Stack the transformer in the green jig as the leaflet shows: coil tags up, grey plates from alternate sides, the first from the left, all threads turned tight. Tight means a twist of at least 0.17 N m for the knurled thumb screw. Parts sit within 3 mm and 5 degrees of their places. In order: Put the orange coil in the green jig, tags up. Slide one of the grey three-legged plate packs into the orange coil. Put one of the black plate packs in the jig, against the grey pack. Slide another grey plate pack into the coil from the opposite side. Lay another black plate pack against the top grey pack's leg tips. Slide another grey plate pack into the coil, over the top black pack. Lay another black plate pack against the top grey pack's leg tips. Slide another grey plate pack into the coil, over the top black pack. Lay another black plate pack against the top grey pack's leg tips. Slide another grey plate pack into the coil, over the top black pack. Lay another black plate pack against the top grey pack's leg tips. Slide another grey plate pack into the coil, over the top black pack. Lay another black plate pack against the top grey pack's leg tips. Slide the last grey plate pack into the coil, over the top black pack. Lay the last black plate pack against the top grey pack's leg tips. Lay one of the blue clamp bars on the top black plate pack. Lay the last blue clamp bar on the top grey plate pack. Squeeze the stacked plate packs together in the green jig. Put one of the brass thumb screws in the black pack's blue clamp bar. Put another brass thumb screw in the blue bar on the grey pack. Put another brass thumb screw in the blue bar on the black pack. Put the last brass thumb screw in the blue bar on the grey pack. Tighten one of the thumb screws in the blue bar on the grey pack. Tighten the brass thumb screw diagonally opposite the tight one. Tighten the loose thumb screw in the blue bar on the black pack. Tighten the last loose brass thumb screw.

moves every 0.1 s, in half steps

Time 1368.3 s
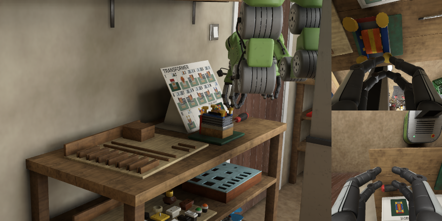C513 R625602776500600500441500419022t518481647i518519647m482519647r482481646e629561701 L574600714500600499570500572007t519511645i518489645m482493643r482506643e573561640

L500490496500412500500t500509502i500492501m500488503r500513503
L501498493500394500500
L500498496500392500500r500506501
L499500498500392500500t500501500
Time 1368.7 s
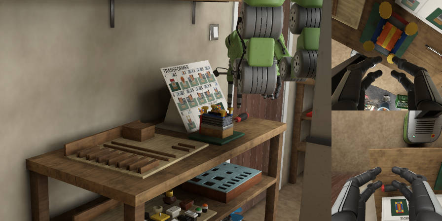C513 R625602775500600500441500419022t518481647i518519647m482519647r482481646e629561701 L574599713500600500503500600022t519519647i518482646m482482646r482518646e573556639

L499500498500390500500
L498498496501392502500m500499500
L500498496499392503500
L500500496500392500500
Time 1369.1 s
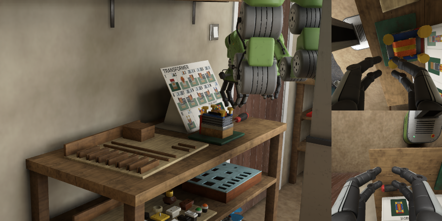C513 R625602775500600500441500419022t518481647i518519647m482519647r482481646e629561701 L574599713500600499428500569023t519520646i518481646m482481646r482519646e573551638

L500498496500392500500
L498498496500390500500e500486500
L499498498500390500500e499498503
L499500498500390500500e499498503
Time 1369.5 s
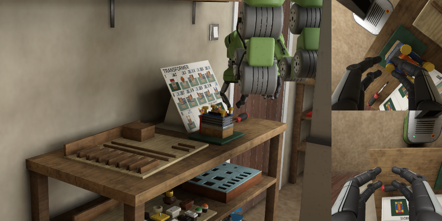C513 R625602775500600500441500419022t518481647i518519647m482519647r482481646e629561701 L573599713500600499400500493023t519520646i518481646m482481646r482519646e573549637

L501498497500392500500e501500502
Re501498502 L500498496501392502500e501506502
L500500496499392503500e501500502
L500498496500392500500e499498503
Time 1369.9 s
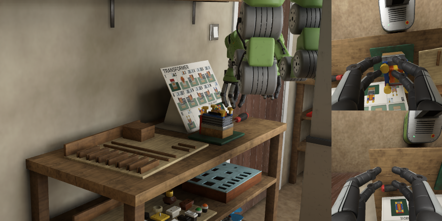C513 R625602775500600500441500419022t518481647i518519647m482519647r482481646e629560701 L573599713500600499438499421023t519520646i518481646m482481646r482519646e573549637

L498498496500390500500e498502501
L498500496500390500500e498500501
L499498498500390500500e500500500
L500498496501390502500e500500500
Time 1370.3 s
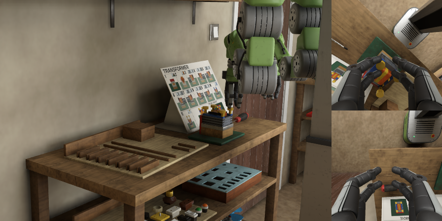C513 R625602775500600500441500419022t518481647i518519647m482519647r482481646e629561701 L573599713500600499507499400023t519520646i518481646m482481646r482519646e573549637

L500498496501392502500e500500500
L500498496500392500500e500502500
L500500496500390500500e499500503
L499498498501390502500e500500500
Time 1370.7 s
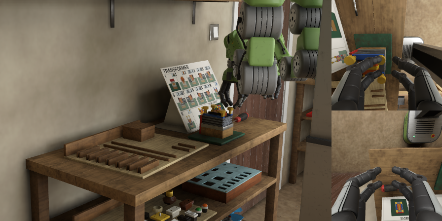C513 R625602775500600500441500419022t518481647i518519647m482519647r482481646e629561701 L573599713501600499585499447023t519520646i518481646m482481646r482519646e573549637

L499498498501392502500e500500500
L500500496500392500500e500498500
L500500496500398500500
L501506497500436500500
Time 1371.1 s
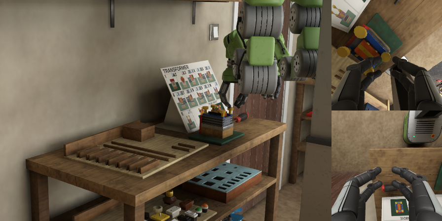C513 R625602775500600500441500419022t518481647i518519647m482519647r482481646e629560701 L573599713501600499597500525023t519520646i518481646m482481646r482519646e572548636

L501512497
L501508497
L501502497501500502500
hold
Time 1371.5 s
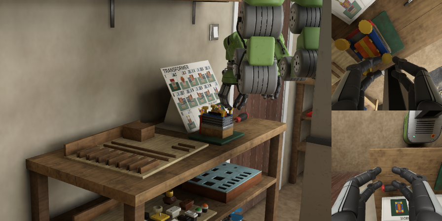C513 R625602775500600500441500419022t518481647i518519647m482519647r482481646e629560701 L573601713500600499594500534023t519520646i518481646m482481646r482519646e573548636

hold
Lt500498500i500502500m500502500r500498500
Lt500495500i500504500m500504500r500495500
Lm500504500
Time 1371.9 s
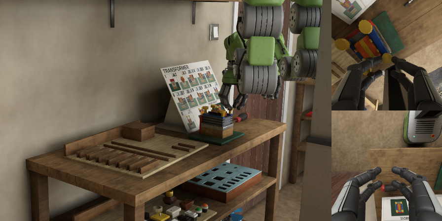C513 R625602775500600500441500419022t518481647i518519647m482519647r482481646e629560701 L573601713500600500594500534018t519517647i518483646m482483646r482517647e573548636

Lt500495500i500504500m500504500r500495500
Lt500501500i500499500m500504500r500496500
L500500496t500496498i500506498m500505498r500495498
L498500496500508500500t500494498i500509497m500506497r500494497
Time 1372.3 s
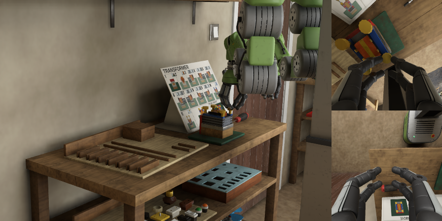C513 R625602775500600500441500419022t518481647i518519647m482519647r482481646e629560701 L573601713500600500594500533015t519515646i518484646m482488645r482511645e573548636

L494500496500542500500t500493498i500509497m500506498r500494497
L488500495499580498500i500508497m500505498r500495498
L487502497499598498500t500496499i500509497m500504499r500496499
L487502500500602500500t500495497i500510496m500504498r500496498
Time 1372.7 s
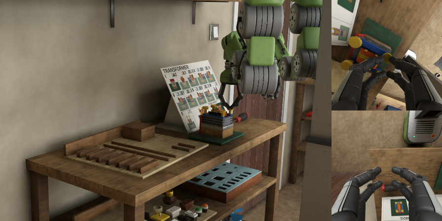C513 R625602775500600500441500419022t518481647i518519647m482519647r482481646e629560701 L570601713500600500597500474010t519512646i518486646m482493644r482506644e572550637

L487502502500602500500t500494498i500512496m500505498r500495498
L489502505500602500500t500493497i500513495m500506497r500494497
L490502507500600500500t499492497i500514495m500507497r500493497
L493502508500600500500
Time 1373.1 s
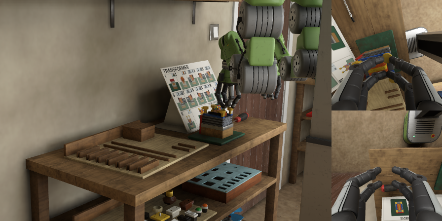C513 R625602775500600500441500419022t518481647i518519647m482519647r482481646e629560701 L567601715500600500552500414009t519512646i518486646m482493643r482506643e571553639

L496502509500602500500
L498502510501602502500
L501502511501600502500
L503502510498600501500
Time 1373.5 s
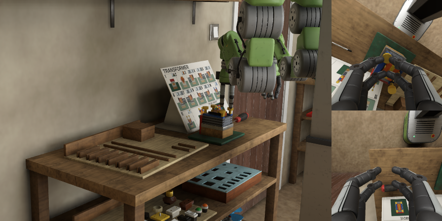C513 R625602775500600500441500419022t518481647i518519647m482519647r482481646e629560701 L567601718500600501478500403009t518512646i518486646m482493643r482505643e570556642

L505502511498602501500
L507502510500602500500
L510502506500602500500
L512502505501602502500
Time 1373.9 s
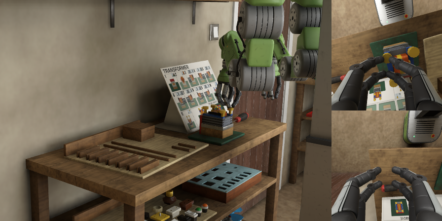C513 R625602775500600500441500419022t518481647i518519647m482519647r482481646e629560701 L569601721500600500416500446009t519512646i518487646m482493643r482505643e571558645

L513502503501602502500
L513502498500594500500
L507502496500558500500
hold
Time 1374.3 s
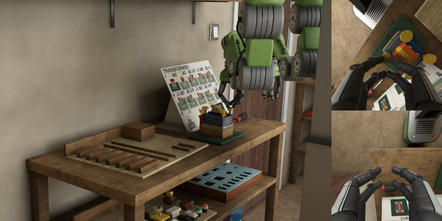C513 R625602775500600500441500419022t518481647i518519647m482519647r482481646e629560701 L571601721500600501400500497009t519512646i518486646m482493643r482505643e572560647

hold
hold
L504504495498524501500t500484492i500525487m500517491r500483491
L506504495498548501500t500478487i500534479m500526483r500474483e505500502
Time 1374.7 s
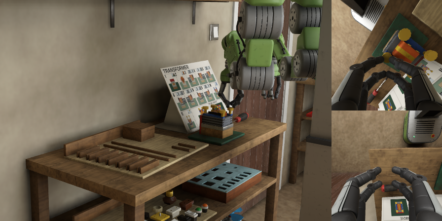C513 R625602775500600500441500419022t518481647i518519647m482519647r482481646e629560701 L572601721500600500400500510009t519512646i518487646m482494643r482505643e572560647

L508504494501556502500t499477487i500535479m500526483r500474483e504502498
L508504494501556502500t499476486i500535477m500527482r500474482e505504497
L507504492500556500500i500536477r500473482e504504498
L507504492500556500500t499475485i500537476m500528481r500472481e504504498
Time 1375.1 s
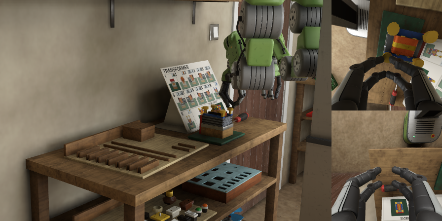C513 R625602775500600500441500419022t518481647i518519647m482519647r482481646e629560701 L573601721500600500411500545009t520511645i518487646m482494643r482504642e573560647

L506504490500556500500t499474484i500538475m500529480r500471480e504504495
L504504491500556500500e504504495
Re501502502 L503504489501556502500e503500492
L503504489501556502500e504504494
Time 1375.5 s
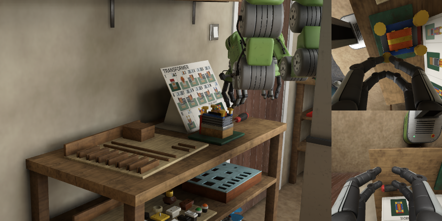C513 R625602775500600500441500419022t518481647i518519647m482519647r482481646e629560701 L575601720500600500441500581009t520511645i518487646m482494643r482504642e573560645

Re501504502 L503504489500556500500e501502493
L501504488500558500500e502504495
Re501502502 L501504488500558500500e500504491
Re501504502 L500504487500556500500e500502491
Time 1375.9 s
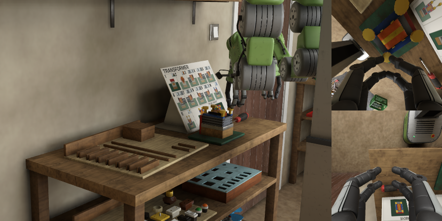C513 R625602775500600500441500419022t518481647i518519647m482519647r482481646e629561701 L576601718500600500474500597009t521511645i518487646m482494643r482504642e574560644

Re501504502 L498504487500556500500e500502491
Re501504502 L499504489500558500500m500530480e500504491
L499504489500558500500i500539474
L497504490500554500500t497474484
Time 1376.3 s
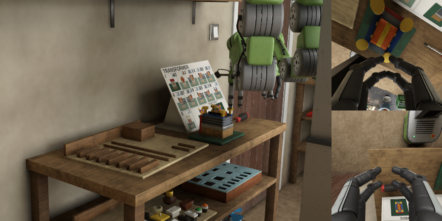C513 R625602775500600500441500419022t518481647i518519647m482519647r482481646e629562701 L576601716500600500520500598009t521511645i518487646m482495642r482504642e574561642

L498504492500534500500
L498504496
hold
hold
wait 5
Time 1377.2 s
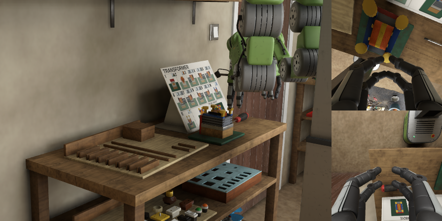C513 R625602775500600500441500419022t518481647i518519647m482519647r482481646e629562701 L576601715500600500529500596009t521511645i518487646m482495642r482504642e574561642

L498504496499518498500
L497504495499534498500
L496504493500538500500
L496504493502534499500
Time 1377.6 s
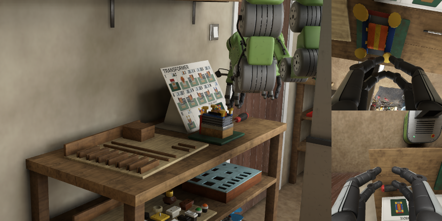C513 R625602775500600500441500419022t518481647i518519647m482519647r482481646e629562701 L575601714500600500549500587009t520511645i518487646m482495642r482504642e574562642

L498504496501522497500
hold
L499504498500502500500
hold
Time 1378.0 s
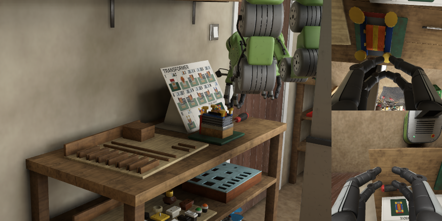C513 R625602775500600500441500419022t518481647i518519647m482519647r482481646e629562702 L575601714500600500554500584009t520511645i518487646m482495642r482504642e573563641

hold
L499500498500500500500
hold
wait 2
L501498497500500500500
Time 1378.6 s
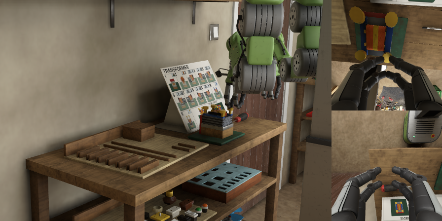C513 R625602775500600500441500419022t518481647i518519647m482519647r482481646e629562701 L575601714500600500553500584009t520511645i518487646m482495642r482504642e573563641

hold
Lm500529480r500472480
hold
Li500538475m500527481r500474481
Lt499482490i500528484m500516489r500484489
Lt499497498i500509496m500497500r500504500
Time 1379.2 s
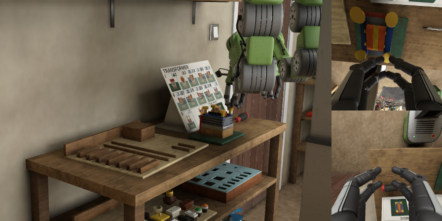C513 R625602775500600500441500419022t518481647i518519647m482519647r482481646e629562701 L575601714500600500553500585009t520511645i518487646m482494642r482505642e573563641

Lt499507501i500495500m500483504r500518504
Lt499509502i500493501m500483505r500519505
Lt499509502i500492502r500514504
L501496497t499503500i500496501m500496501r500505501
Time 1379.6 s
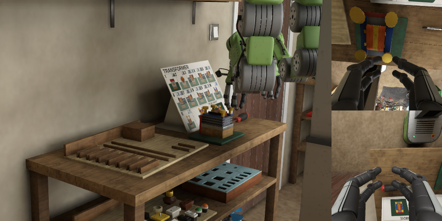C513 R625602775500600500441500419022t518481647i518519647m482519647r482481646e629562701 L575601714500600500553500585024t519520647i518480647m482478647r482522647e573563641

L500484496500504500500r500500501
L500476496500492500500t500499500m500501500r500499500
L500484496500448500500r500498500
L497494495500408500500m500501500
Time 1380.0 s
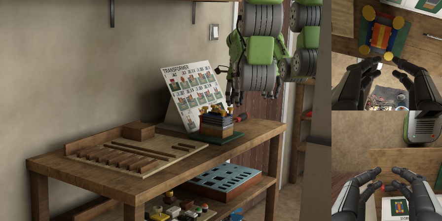C513 R625602775500600500441500419022t518481647i518519647m482519647r482481646e629562701 L575597714500600500530500595024t518520647i518480647m482478647r482521647e573559641

L487498496500390500500m500501500
L478498496503388501500m500501500
L475500495503388501500m500501500r500499500
L475498495500388500500m500501500
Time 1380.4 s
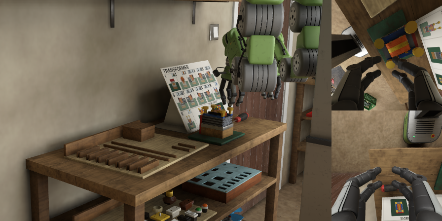C513 R625602775500600500441500419022t518481647i518519647m482519647r482481646e629562701 L570597714500600501447499585023t518519647i518480647m482480647r482520647e572555638

L477498494500388500500m500501500r500499500
L475498495500388500500
L475500495500388500500
L476498497500386500500
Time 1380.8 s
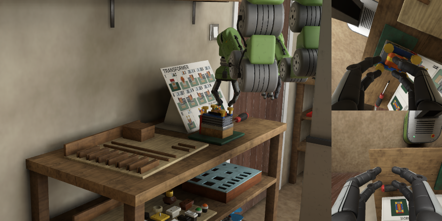C513 R625602775500600500441500419022t518481647i518519647m482519647r482481646e629562701 L565597713500600500401500515023t518519647i518480647m482480647r482520647e570550637

L477498494501388502500e492488497
L477498494503388501500e492496497
L475500495502388499500e491500500
L475500495500388500500e490498503
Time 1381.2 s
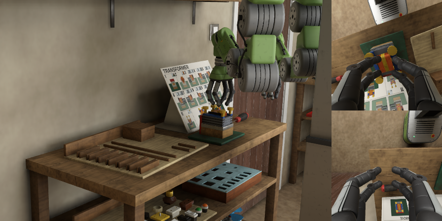C513 R625602775500600500441500419022t518481647i518519647m482519647r482481646e629562701 L559597713499600500424500434023t518520647i518480647m482480647r482520647e568548637

L475498495500388500500e492500502
L475498495500388500500e492498502
L477498494500388500500e492500502
L477498494501390502500e492500502
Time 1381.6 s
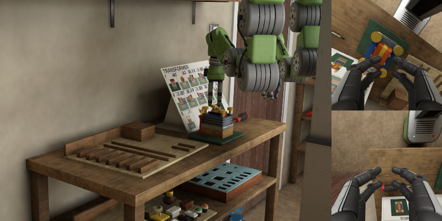C513 R625602775500600500441500419022t518481647i518519647m482519647r482481646e629562701 L554597712499600499500499400023t518519647i518480647m482480647r482520647e566548637

L475500495501388502500e491498500
L475498495502388499500e490498503
L475498495502388499500e489498501
L478498496501386502500e492500502
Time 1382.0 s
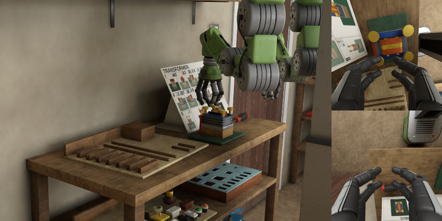C513 R625602775500600500441500419022t518481647i518519647m482519647r482481646e629562701 L548597712500600500576500435023t518519647i518480647m482480647r482520647e564547637

L488498495501388502500e496498502
L496498497500388500500e498498501
L501498497500388500500e498502501
L501502497501398502500
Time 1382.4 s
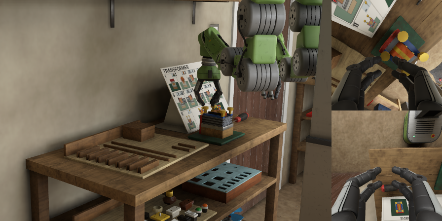C513 R625602775500600500441500419022t518481647i518519647m482519647r482481646e629562701 L547597711500600499599500514023t518519647i518480647m482480647r482520647e563547637

L501512497501440502500
L501518497502482499500
L500512496
L500502496500500500500
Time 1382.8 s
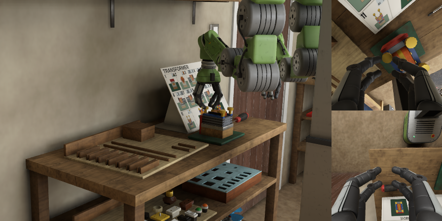C513 R625602775500600500441500419022t518481647i518519647m482519647r482481646e629562701 L547600711500600500595500531023t518519647i518480647m482480647r482520647e563548637

hold
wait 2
Lt500496500i500504500m500503500r500496500
Lt500495500i500505500m500505500r500495500
Lt500495500i500505500m500505500r500495500
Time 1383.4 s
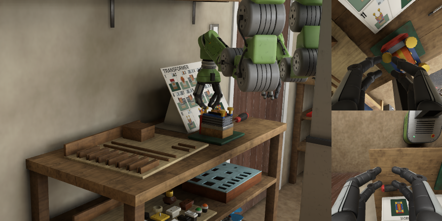C513 R625602775500600500441500419022t518481647i518519647m482519647r482481646e629562701 L547600711500600499595500531018t518517647i518483647m482483647r482517647e563548637

Lt500500499i500505500m500505500r500495500
Lt500496498i500505498m500504498r500496498
Lt500493497i500509496m500507497r500493497
L499500498500510500500
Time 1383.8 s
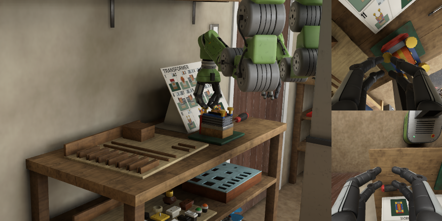C513 R625602775500600500441500419022t518481647i518519647m482519647r482481646e629562701 L547600711500600500595500531010t518513645i518487646m482489645r482511645e563548637

L494502496500552500500t500495499i500507497m500505498r500495498
L487502497500594500500t500495499i500509497m500504499r500496499
Re501498502 L485502501500610500500t500494498i500510496m500504498r500495498e491526509
L484502504500612500500t500493497i500512495m500505498r500495498
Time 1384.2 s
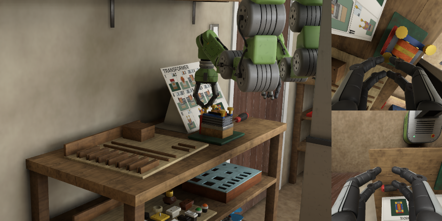C513 R625602775500600500441500419022t518481647i518519647m482519647r482481646e629561701 L544600711500600500596500473009t518512646i518487646m482493644r482507644e562551638

L486502507500612500500i500513495m500506497r500494497
L487502509500614500500t500492497i500514494m500507497r500493497
L490502512500614500500
L496502513500612500500
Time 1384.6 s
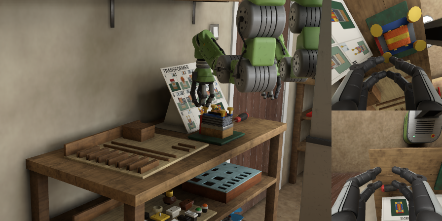C513 R625602775500600500441500419022t518481647i518519647m482519647r482481646e629561701 L541600714500600500552500414009t519512646i518487646m482494643r482506643e561554641

L498502514500612500500
L503500514500614500500
L506500512500612500500
L508500512501614502500
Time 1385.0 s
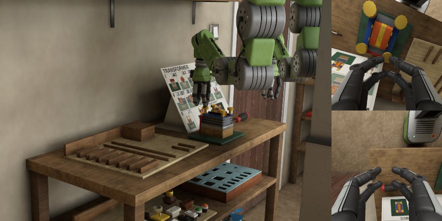C513 R625602775500600500441500419022t518481647i518519647m482519647r482481646e629561701 L541600717500600500469500405009t519512646i518487646m482494643r482506643e560556645

L512500510501612502500
L514500506500612500500
L515500503500612500500
L518500500500612500500e505506502
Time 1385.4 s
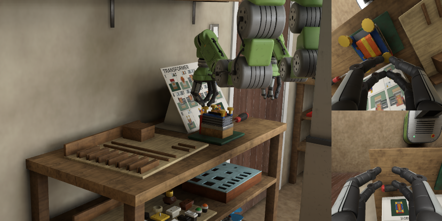C513 R625602775500600500441500419022t518481647i518519647m482519647r482481646e629561701 L544600720500600500404500471009t519512646i518487646m482494643r482506643e561559648

L518500495500612500500e508500498
L516500492500614500500e507502496
L514500488502612499500e508502494
L513500486500612500500e507500492
